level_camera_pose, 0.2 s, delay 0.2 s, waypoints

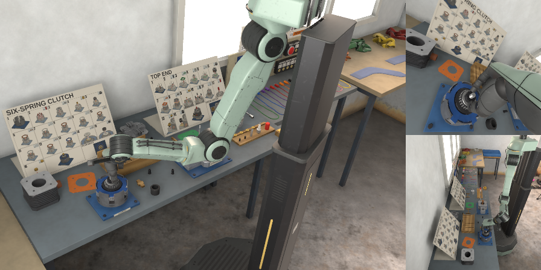R -256 1055 1189, 0 100 1, -32 -1 95, 10, tips 14 35 148, 22 76 149, 8 53 80, -13 50 70. Base. Camera 1178, 4 58 82, 100 -8 0
R436764547500600501468499595010t500500500i500500500m500500500r500500500 B500500500

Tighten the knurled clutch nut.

R436764547500600500468500595000t515525492i502479492m500500498r500501499
